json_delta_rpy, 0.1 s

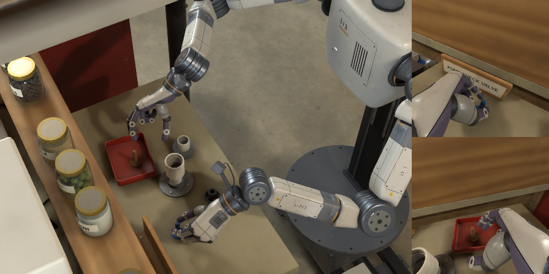R 666 -122 84, 34 52 -78, 84 -54 0, 64, tips 15 7 124, 24 85 126, 6 86 126, -10 41 63, -22 40 57. L 713 138 51, 49 -58 -66, -77 -64 0, 7, tips 15 -31 125, 16 -64 125, 7 -44 74, -10 -40 66, -21 -39 60. Camera 1039 916 1547, -28 -53 -80, -88 47 -1

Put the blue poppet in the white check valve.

{"right": {"position": {"x": -19.5, "y": 2.4, "z": -0.7}, "rotation": {"roll": 1.7, "pitch": -1.0, "yaw": 0.6}, "grip": 0.67}, "left": {"position": {"x": 0.0, "y": 0.1, "z": 0.0}, "grip": 0.01, "thumb": {"thumb_x": -0.5, "thumb_y": -1.9, "thumb_z": 0.0}, "index": {"index_x": 0.0, "index_y": 1.2, "index_z": 0.0}}}
